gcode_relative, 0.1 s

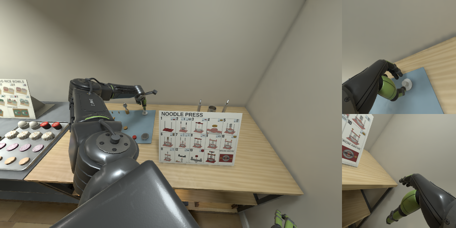R 367 -134 72, 58 0 -81, 81 -1 58, 96, tips 15 -12 123, 21 106 124, 4 106 125, -13 107 122, -28 104 102. L 343 734 87, -1 -2 -100, -41 -91 2, 29, tips 15 -25 124, 24 -69 125, 6 -69 125, -10 -40 66, -22 -39 59. Base. Head 51 43. Camera 73 68 648, 46 57 -68, 78 -63 0

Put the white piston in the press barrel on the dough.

T2 G91 G1 X-1.1 Y1.6 Z-3.8 A0.0 B0.0 C0.0 S29.8
